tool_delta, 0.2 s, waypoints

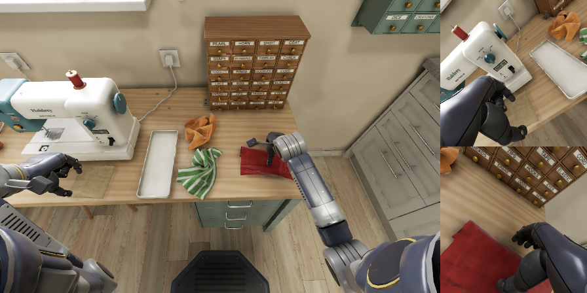R 192 638 414, 0 100 0, 14 0 99, 76, tips 15 2 125, 21 93 126, 4 93 126, -13 94 122, -28 94 107. L -398 485 224, 0 100 0, 0 0 -100, 32, tips 15 -14 125, 15 -79 126, 6 -43 74, -10 -41 66, -22 -39 59. Base. Head 0 55. Camera 904, 0 82 57, 100 0 0

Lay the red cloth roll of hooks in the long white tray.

R500500510500500500502t500499500i500501500m500500499r500497500l500498501 L500500500500500500501t500500500i500500500m500500500r500500500l500500500 B500500500
